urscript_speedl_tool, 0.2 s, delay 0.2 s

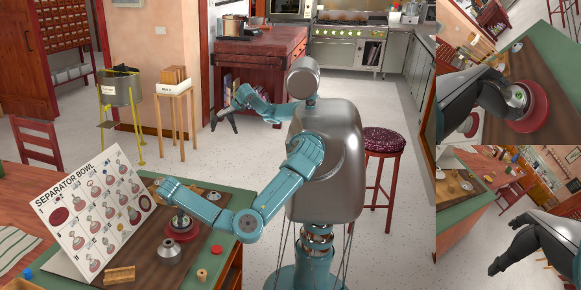R 23 687 1583, 0 100 0, -96 0 29, 96, tips 15 -12 123, 21 106 124, 4 106 125. L -147 822 1070, 0 100 -1, -3 -1 -100, 59, tips 16 -9 125, 21 -83 126, 4 -83 125. Base. Camera 1697, -1 44 90, 100 1 0

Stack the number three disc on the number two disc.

speedl(in_tool([0.000, 0.000, 0.000, 0.00, 0.00, 0.00]), a=5) # right
rq_move(0) # right
set_thumb([0.000, 0.000, 0.000]) # right
set_index([0.000, 0.000, 0.000]) # right
set_middle([0.000, 0.000, 0.000]) # right
speedl(in_tool([0.000, 0.000, 0.000, 0.00, 0.00, 0.00]), a=5) # left
rq_move(137) # left
set_thumb([0.000, 0.011, 0.000]) # left
set_index([0.000, 0.000, 0.000]) # left
set_middle([-0.001, -0.008, 0.003]) # left
set_base([0.000, 0.000, 0.00])
